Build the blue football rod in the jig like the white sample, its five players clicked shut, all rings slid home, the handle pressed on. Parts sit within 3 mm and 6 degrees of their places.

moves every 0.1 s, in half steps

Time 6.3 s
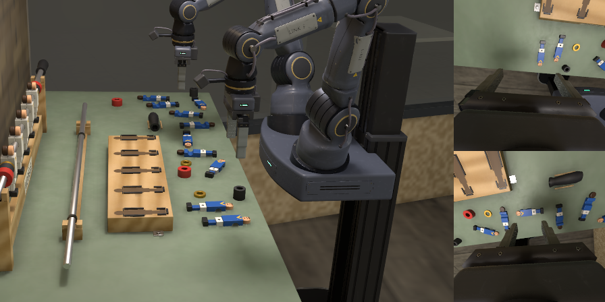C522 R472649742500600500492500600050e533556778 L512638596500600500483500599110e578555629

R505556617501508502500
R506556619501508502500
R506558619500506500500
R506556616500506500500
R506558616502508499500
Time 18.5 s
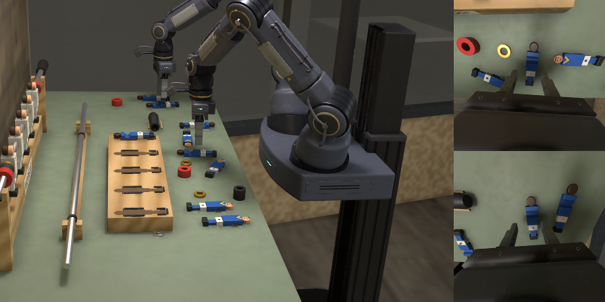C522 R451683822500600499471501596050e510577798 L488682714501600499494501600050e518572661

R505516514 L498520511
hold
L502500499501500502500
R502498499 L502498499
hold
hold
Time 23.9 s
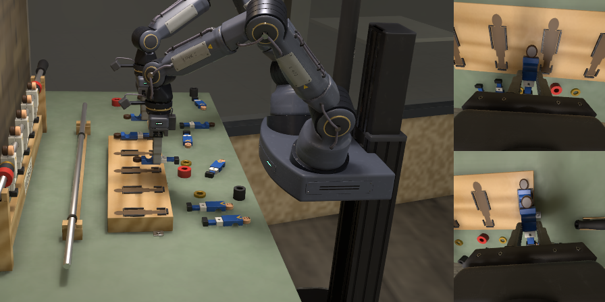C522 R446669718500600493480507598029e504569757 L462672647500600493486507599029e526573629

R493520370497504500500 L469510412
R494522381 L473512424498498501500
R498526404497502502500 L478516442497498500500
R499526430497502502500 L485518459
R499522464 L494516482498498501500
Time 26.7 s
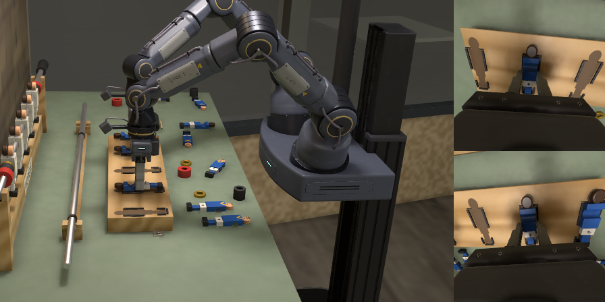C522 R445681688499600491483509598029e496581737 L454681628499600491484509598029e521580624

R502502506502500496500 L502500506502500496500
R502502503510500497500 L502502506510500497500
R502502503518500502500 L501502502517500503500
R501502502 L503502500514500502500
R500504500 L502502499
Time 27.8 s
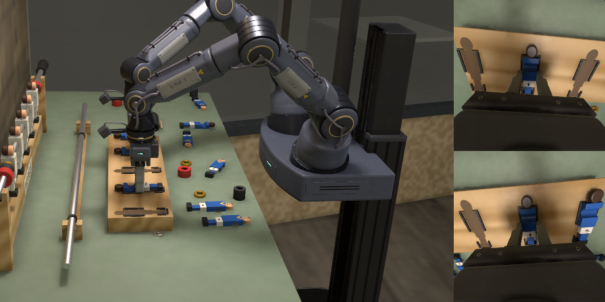C522 R445682688501600500483500599029e496583732 L454682629500600500484500599029e521582620

hold
hold
hold
hold
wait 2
R501486502 L501488502
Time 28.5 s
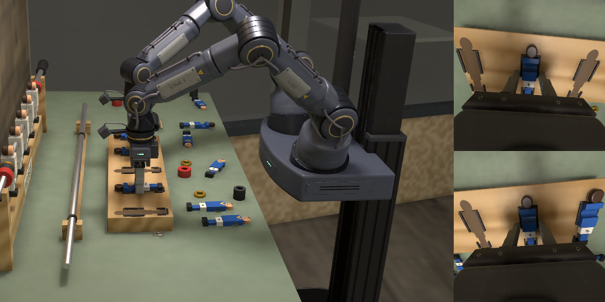C522 R445682688501600500483500599042e496583732 L454683629500600500484500599042e521582620

R501474502 L501474502e508494497
R502454503 L502454503e515486497
R503440508500500500508 L505440507500504500508
R501436526 L506436525500514500500
R502446550 L510446549500528500500
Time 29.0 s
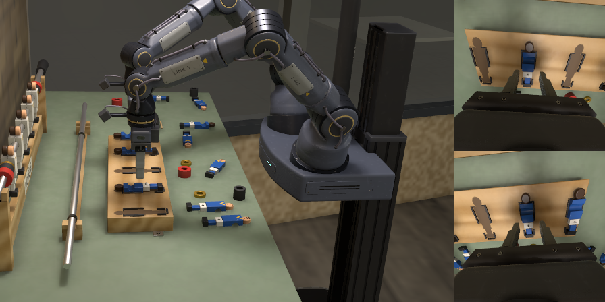C522 R445670690500600500483500599042e499578735 L455671631499600500489500599042e525578620

R500468583500502500500 L518468578500546500500
R499488609 L521486603498562501500
R498504624500504500500 L526502619498570501500
R498510632 L526508626500574500500
R500512635500502500500 L528512630502576499500
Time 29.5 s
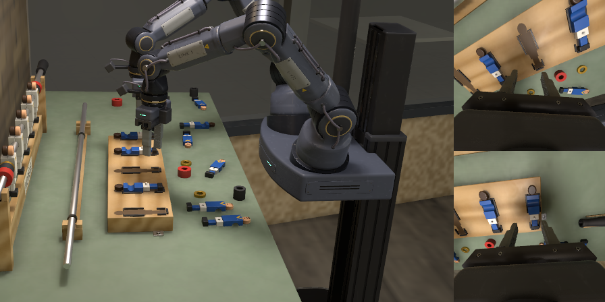C522 R444668718500600500485500599050e503570753 L460668658499600500543500590050e524574627

R501510632500502500500 L529512627500576500500e464516533
R499510636500504500500 L528512630500580500500
R498512632 L529510627500576500500
R499512633500502500500 L527512628500576500500
R498512632501502502500 L527512628500576500500
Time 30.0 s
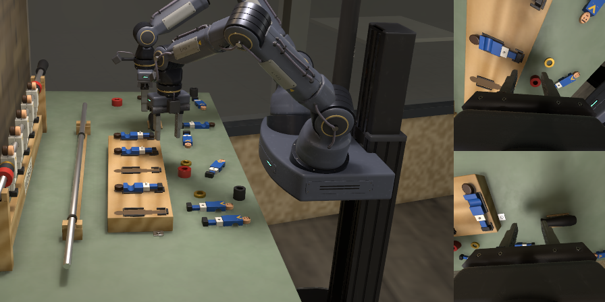C522 R443671753500600499487501599050e506568770 L467671691500600500592500540050e515579639

R499510633501504502500 L528512630500578500500
R501510632 L529510627500578500500
R500510630500504500500 L528510625502576499500e461542572
R498512632 L529512627502578499500e464548580
R498512629 L527512623501576502500e474546587
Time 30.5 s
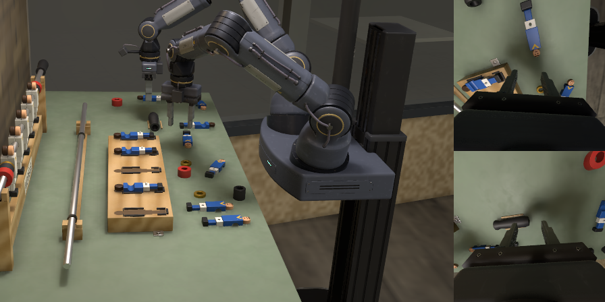C522 R442674789500600499490501600050e507571784 L474675726501600500595499469050e504588659

R501510632503502500500 L529510627501578502500
R500510630501504502500 L528510625501576502500
R498510629 L528512625500576500500
R499514623500502500500 L528514618500574500500
R499516616 L527516611503570500500
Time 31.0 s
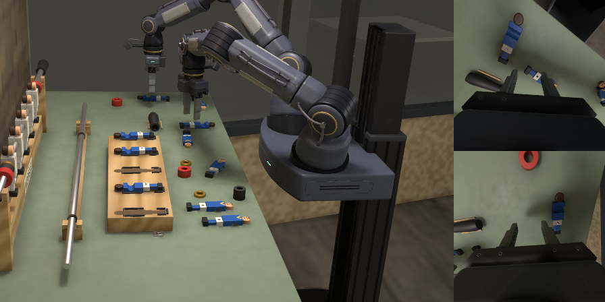C522 R441678821500600499492501600050e505581797 L480678757501600499558499418050e503601687

R500518593503502500500 L521520588503556500500
R500520566 L515522563501540502500
R501518536501502502500 L508520536501522502500
R502514513 L505514514501510502500
R501506502 L503508500
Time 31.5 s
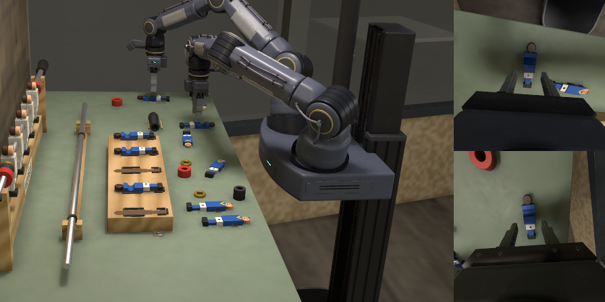C522 R441683840499600499494501600050e502590804 L484683775500600500522500403050e506610701

hold
L502498499
hold
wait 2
R502496496 L502498496
R504496495 L503498493
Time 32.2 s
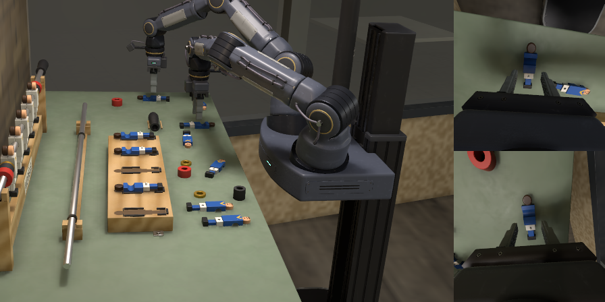C522 R441684840499600500494500600050e502590804 L484684775500600500521500402050e506610701

hold
hold
hold
R503506498 L502506499
R503516498 L502514499
R503528498502498499500 L502526499
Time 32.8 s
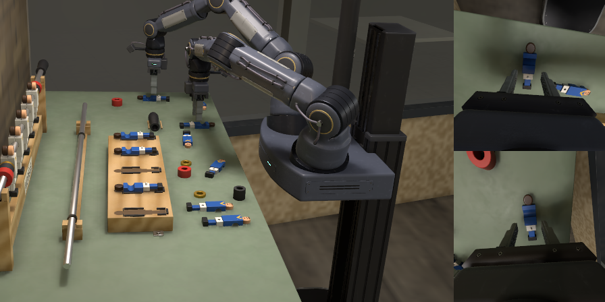C522 R441685840499600500494500600050e502591804 L484685775500600500521500402050e506610701

R504534499 L504534499500498500500e493526505
R504530499 L504532499
R504520499500498500500 L502520499
L502510499
hold
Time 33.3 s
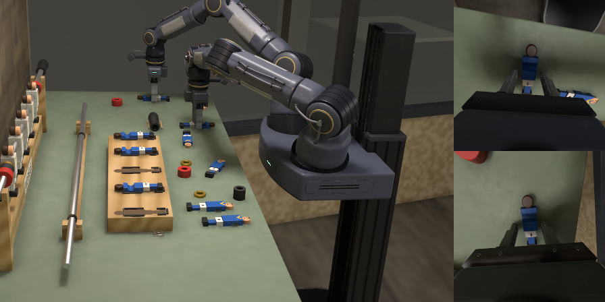C522 R442692840500600500492500600050e500594804 L484692775500600500522500403050e505614701

hold
R502498499500500500460 L503496498500500500460
R502498499500500500460 L503496498500500500460
R503498498500500500460 L503498498500500500460
hold
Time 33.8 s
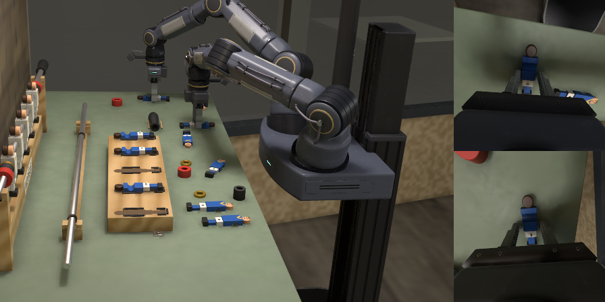C522 R442692840500600500492500600038e500594805 L484692775500600500522500403030e505614701

R502498499500500500460 L502498499500500500463
R502498499500500500469
hold
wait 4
R502488496 L503488498
R503476493 L503476493500498500500
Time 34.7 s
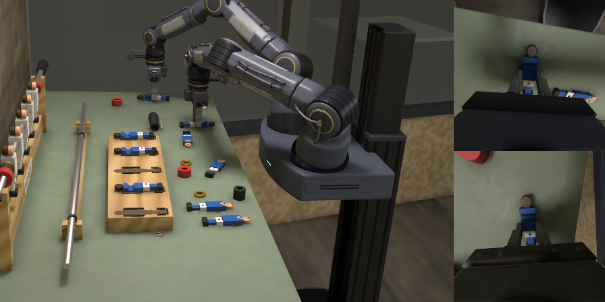C522 R442691840500600500492500600029e500593804 L484691775500600500522500403029e505614701

R502460479 L500462480502490499500
R504452458 L495456459502480499500
R505450425 L491452428501466502500
R507456399498498501500 L489456405500454500500
R506460378 L485460383502442499500
